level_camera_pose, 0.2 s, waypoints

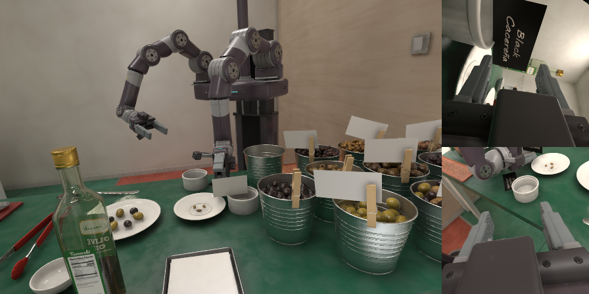R -273 208 946, 73 34 -59, -63 1 -78, 68. L -26 293 644, -8 13 -99, -1 -99 -13, 64. Camera 376, -2 29 96, 100 7 0
R432552486573534441437501422068 L494573411492513401499401487064

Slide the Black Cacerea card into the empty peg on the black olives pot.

L493575406493514401499401486064
